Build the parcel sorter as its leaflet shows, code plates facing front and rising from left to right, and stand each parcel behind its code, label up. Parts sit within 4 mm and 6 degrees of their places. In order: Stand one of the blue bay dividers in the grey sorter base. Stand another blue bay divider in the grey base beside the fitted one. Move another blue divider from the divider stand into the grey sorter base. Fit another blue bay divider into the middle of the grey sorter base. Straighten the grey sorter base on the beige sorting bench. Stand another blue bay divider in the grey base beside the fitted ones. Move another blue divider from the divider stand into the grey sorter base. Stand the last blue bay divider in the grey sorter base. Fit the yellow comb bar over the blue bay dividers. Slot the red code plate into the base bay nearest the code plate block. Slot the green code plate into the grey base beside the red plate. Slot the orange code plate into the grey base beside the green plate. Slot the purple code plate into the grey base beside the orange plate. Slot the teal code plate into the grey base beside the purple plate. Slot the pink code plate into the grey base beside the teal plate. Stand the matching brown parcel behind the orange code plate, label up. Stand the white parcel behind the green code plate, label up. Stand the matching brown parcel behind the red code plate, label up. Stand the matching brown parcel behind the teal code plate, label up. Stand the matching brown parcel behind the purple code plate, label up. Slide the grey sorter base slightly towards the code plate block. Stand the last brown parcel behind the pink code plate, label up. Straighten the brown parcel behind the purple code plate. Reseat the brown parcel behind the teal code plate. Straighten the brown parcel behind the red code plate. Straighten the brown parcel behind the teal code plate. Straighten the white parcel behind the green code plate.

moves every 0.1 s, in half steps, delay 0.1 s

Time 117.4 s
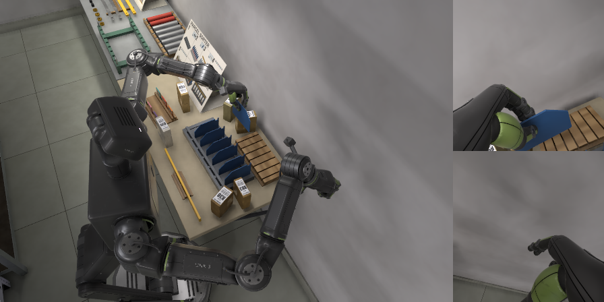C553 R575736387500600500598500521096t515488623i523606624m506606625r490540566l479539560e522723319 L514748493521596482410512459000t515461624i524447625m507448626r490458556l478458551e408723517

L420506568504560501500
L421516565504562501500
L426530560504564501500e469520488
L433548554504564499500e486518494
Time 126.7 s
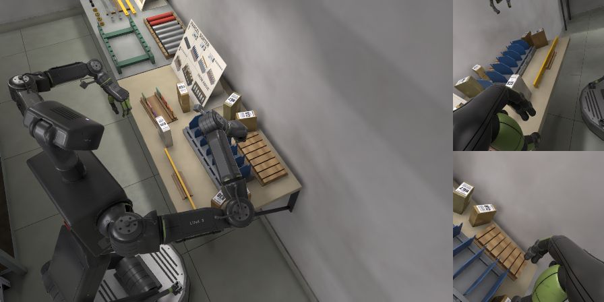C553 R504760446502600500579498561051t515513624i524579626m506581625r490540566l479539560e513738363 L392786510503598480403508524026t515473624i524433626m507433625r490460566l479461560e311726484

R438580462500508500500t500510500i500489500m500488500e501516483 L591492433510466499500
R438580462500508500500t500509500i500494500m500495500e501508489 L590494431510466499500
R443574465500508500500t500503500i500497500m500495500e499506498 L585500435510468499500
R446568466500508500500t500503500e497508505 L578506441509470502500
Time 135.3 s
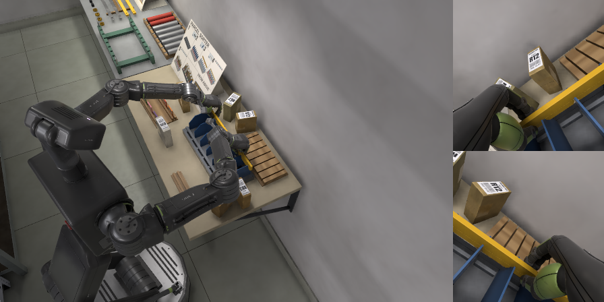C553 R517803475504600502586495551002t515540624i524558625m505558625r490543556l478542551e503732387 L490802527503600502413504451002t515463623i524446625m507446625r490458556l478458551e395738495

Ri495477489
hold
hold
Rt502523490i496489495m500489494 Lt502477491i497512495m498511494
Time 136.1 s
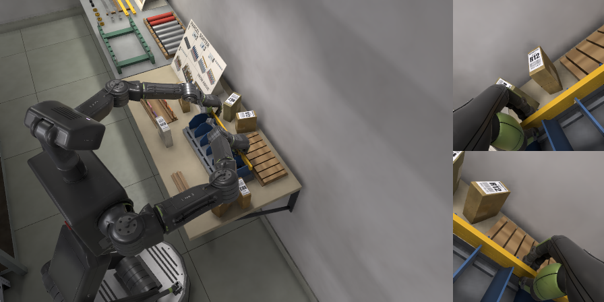C553 R517804475504600502586496551008t515537624i525560625m506560625r490543556l478542551e503732387 L490802528503600502413503450008t516466624i524443626m507443625r490458556l478458551e395738495

R497484497t500487500i499510500m500511500r500497503l501498505 L497482497t499511500i500487499m500487499r500501506l501503503
R497466497t500491500i499505500m501504500r500498506l500499503 L497464497t500507500i499492500m499492500r500501505l500501504e501478504
R498454494t500497500r500499504l501498506 L497452497t500502500l500501503
R497466497 L497464497t500499500r500500502l500501506
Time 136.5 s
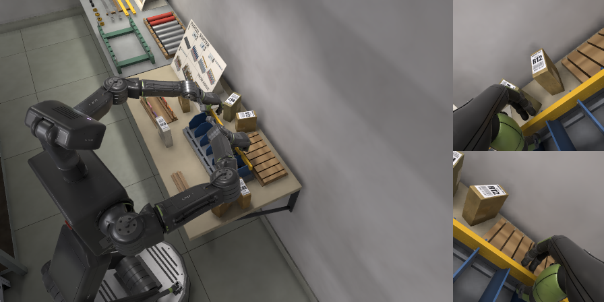C553 R517796475504600502586495551027t515526624i524568625m506567625r490540562l478540556e504728386 L489795528503600502413504451028t515475624i524432626m507432625r490459561l478460555e394734496

Rr500500502 Li500501500m500501500
R499500498i500499500r500500502l500500502 Lr500500502l501500504
Rr500500502 Lr500500502
R502494491r500500502 L494494500502498499500t500496500i500504500m500504500r500500503
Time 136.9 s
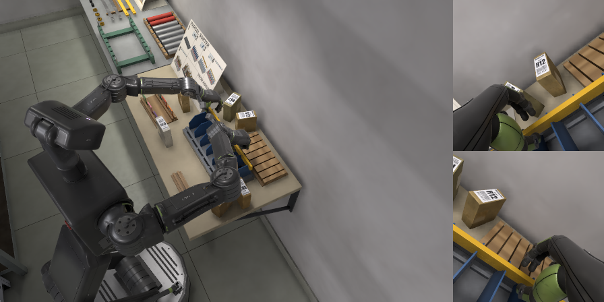C553 R517796475504600502586496551026t515526625i524567625m506567625r490540564l478539559e504728386 L489795528503600502413503451026t515474624i524433626m507433625r490459563l479461559e394733496

R511474461500496500500r500500502 L461480516506498500500t501490498i499506499m499505499r500500502l500500499
R524454428500494500500r500500502 L425468535508498500500t500497500i500503500m500503500r500500502l500501500
R532448405501492502500 L403468546510498499500t501488497i499507498m500506498r499500500l500500499
R535450395501490502500 L396476550513498500500t499504501i500499500m500499500r500500501l500500501e412484520
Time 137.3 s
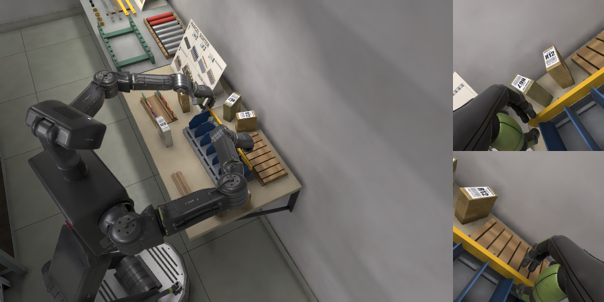C553 R523787459503600502583496555026t515526625i524567625m506567625r490540566l478539559e511722372 L472789537503600509414507449010t516464622i523440624m506439624r490459566l479461559e379731501

R537452393499490502500 L393488555513498500500t499504501e414488513
R539454394499490502500 L393496555513498500500t499506502i501496501m500497501e414496507
R539454394499490502500 L393502555513498500500m500499501e419500501
R537454393498490501500 L393504555513498500500
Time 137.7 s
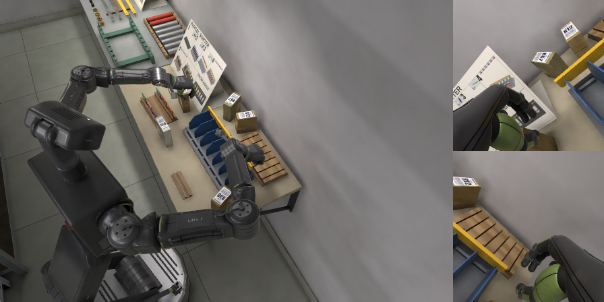C553 R531777435502600502579497561026t515526625i524567625m506567625r490540566l478539559e516716345 L449789550503598519415513449019t515470624i524436625m506436625r490459566l478461560e359729503

R537450395498490501500 L397514554513498500500
R537454395499490502500 L398534551511498503500
R534456404501492502500 L409542546511498501500
R531462416500492500500 L424546538511498501500
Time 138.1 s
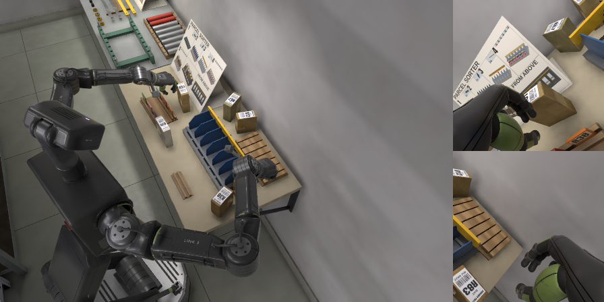C553 R538769416501600502575498566026t515526625i524567625m506567625r490540566l478539559e513715321 L430795560502596527416516448019t515470624i524436625m506436625r490459566l478461560e344731501

R524472434498494501500 L451544525
R514482456 L480538510504500499500
R508490479 L494522502502500499500
R502496493500498500500
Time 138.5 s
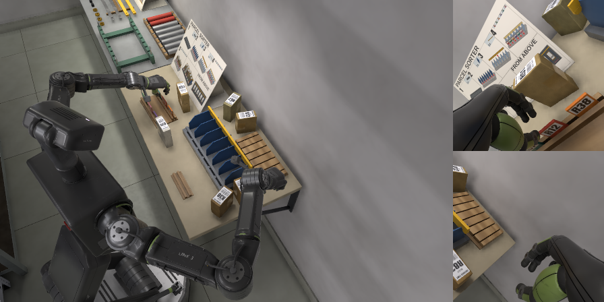C553 R542764406501600501573499568026t515526625i524567625m506567625r490540566l478539559e510716312 L423803564501595531416518449019t515470624i524436625m506436625r490459566l478461560e342734500

hold
hold
hold
hold
R499498498 L502518499499500498500
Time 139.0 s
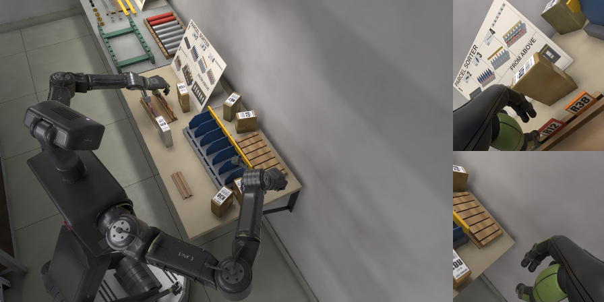C553 R542764406501600501573498569026t515526625i524567625m506567625r490540566l478539559e510716312 L423804564502595531416518448019t515470624i524436625m506436625r490459566l478461560e342734500

L502538499497500497500e520512504
L501544498e520516502
L499536498e515516502
L499520496
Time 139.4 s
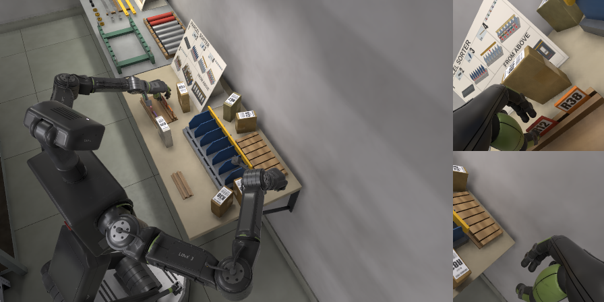C553 R542765406501600501573499569026t515526625i524567625m506567625r490540566l478539559e510716312 L423813564502596529416518448019t515470624i524436625m506436625r490459566l479461560e346737500

L499504498
L499496498
hold
Lt500494500i500505500m500505500
L499498498
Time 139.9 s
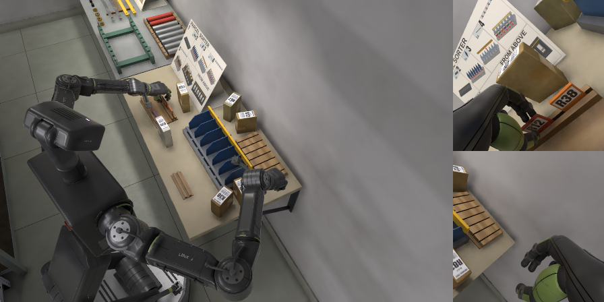C553 R542764406501600501573498569026t515526625i524567625m506567625r490540566l478539559e510716312 L423813564503596529416518448017t515469625i524437625m506437625r490459566l479461560e346737500

L499500498t500494500i500505500m500505500
Lt500495500i500505500m500505500
L499500498t500495500i500505500m500505500
Lt500495500i500505500m500505500
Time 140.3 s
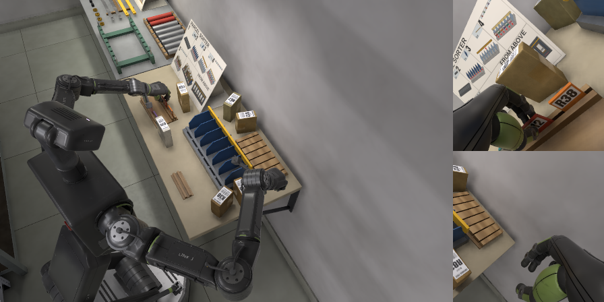C553 R542764406501600501573498569026t515526625i524567625m506567625r490540566l478539559e510716312 L424813564503596529416518448003t515462625i524444626m506444626r490459566l479461560e346738500

Lt500500499i500506500m500501500
L498496499t501495498i499502499m500502498r500500499l500500499
L498492499t501489496i498504498m500504497r500500497l501500497
L498474499t502484495i498504497m499506497
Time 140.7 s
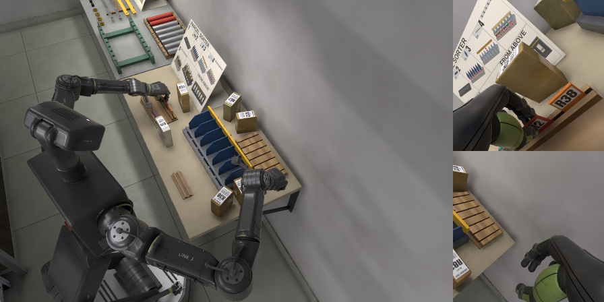C553 R542764406501600501573499569026t515526625i524567625m506567625r490540566l478539559e510716312 L423813564502596529416518448001t515462624i524445626m507445625r491459565l479461559e346737500

L499450498t502486495i499505497r499500497l501499497
L502424493i499506498r499500497l501500497
L507412483t502488496i499507498
L527434452496500499500r500500497l500500498
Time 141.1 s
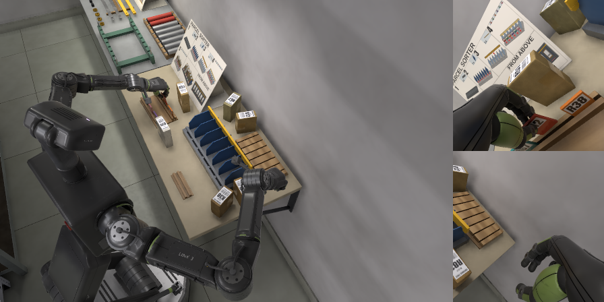C553 R542764406501600501573499569026t515526625i524567625m506567625r490540566l478539559e510716312 L424801564503596529416518448000t515460624i524444626m506445625r490460562l479461556e341732500

L551468418491502498500
L562488402491502498500m500506497r500499497l500500498e518500505
L564496399489502499500e523500506
L564498399489502497500r500499497l500499498e531506507
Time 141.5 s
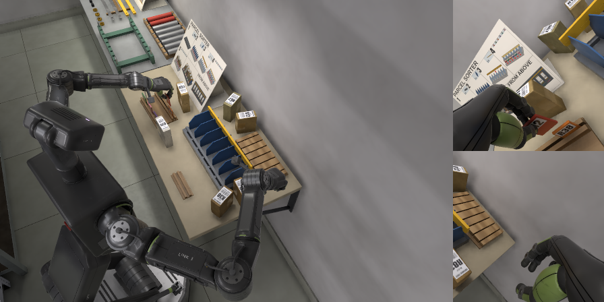C553 R542764406501600501573498569026t515526625i524567625m506567625r490540566l478539559e510716312 L435795546504597524416516448000t515460624i524445626m506445625r490459559l479461553e344731500

L561498398489502497500e536506508
L561498398489502499500
L558500401491504498500r500499499l500499499
L550510416491504498500
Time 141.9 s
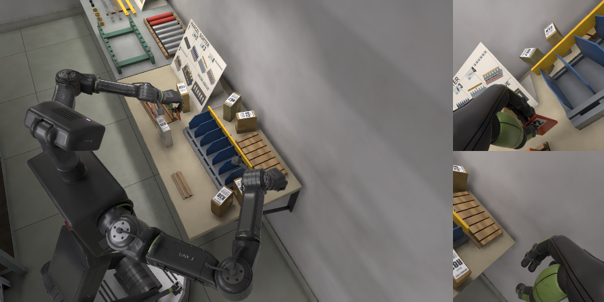C553 R542764406501600501573499569026t515526625i524567625m506567625r490540566l478539559e510716312 L449795523505599516415513449000t515460624i524445626m506445625r490459557l478459552e352733502

L539524434493502498500
L521534465496500499500
L505534488
L498520499
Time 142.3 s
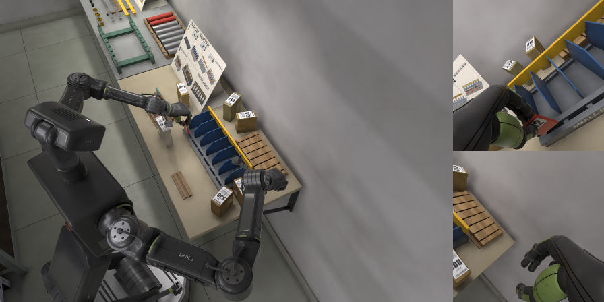C553 R542765406501600501573499569026t515526625i524567625m506567625r490540566l478539559e510716312 L456801512506599512415511449000t515461624i524445626m506445625r490458556l478459551e359738502

hold
L498498501
hold
L500498500
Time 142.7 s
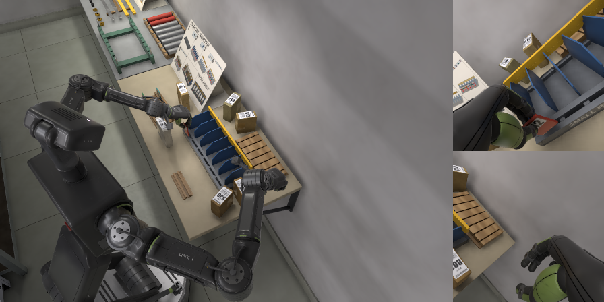C553 R542764406501600501573498569026t515526625i524567625m506567625r490540566l478539559e510716312 L456803512506599512415511449000t515461624i524445626m506445625r490458556l478459551e359739502

L506502505e511496501
L509504508e517496501
L506506507
L503508503
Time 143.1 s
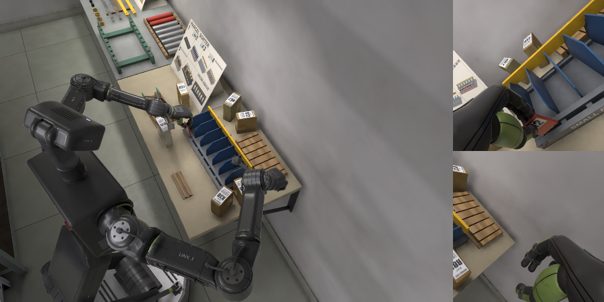C553 R542765406501600501573499569026t515526625i524567625m506567625r490540566l478539559e510716312 L458805513506599511415511449000t515461624i524445626m506445625r490458556l478459551e361738502

L502508501
L502508501
L502508501
L501510502
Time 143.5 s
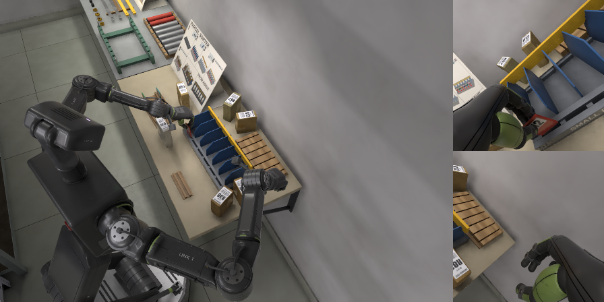C553 R542764406501600501573498569026t515526625i524567625m506567625r490540566l478539559e510716312 L459806514506599512415511449000t515461624i524445626m506445625r490458556l478459551e362739502

L497508503
L495506504502500499500
L498508499507500502500
L500512492512500505500
